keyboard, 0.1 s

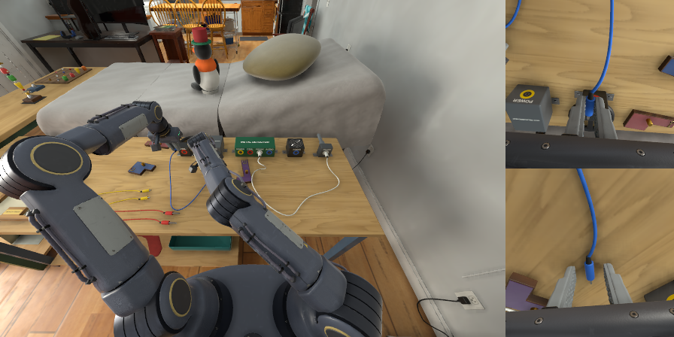R -152 624 530, 19 96 22, -75 0 66, 36. L -341 504 561, 0 96 29, -100 0 1, 11. Base. Head 0 49. Camera 645, 0 75 66, 100 0 0

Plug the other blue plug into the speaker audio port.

R> f1 L> x11
